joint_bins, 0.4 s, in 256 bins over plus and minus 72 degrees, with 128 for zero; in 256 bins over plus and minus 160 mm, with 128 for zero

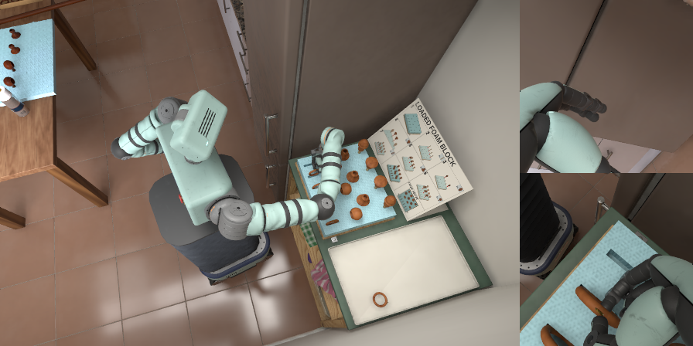R joints 73 30 -64 75 -139 121 120, 460 -105 928, -31 -61 -73, 7 75 -66, 0, tips 15 29 91, 16 46 92, 5 37 56. L joints -57 17 0 109 6 0 -6, 83 384 692, 17 29 -94, -98 8 -16, 81, tips 13 10 103, 18 -89 104, 3 -90 105. Torso joints 285. Base. Camera 22 -555 2216, 15 39 -91, 90 -43 -3

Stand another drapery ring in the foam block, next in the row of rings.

127 126 126 125 126 126 128 1 128 128 128 128 128 128 128 128 128 128 128 128 128 128 128 128 255 128 128 128 128 128 128 128 128 128 128 128 128 128
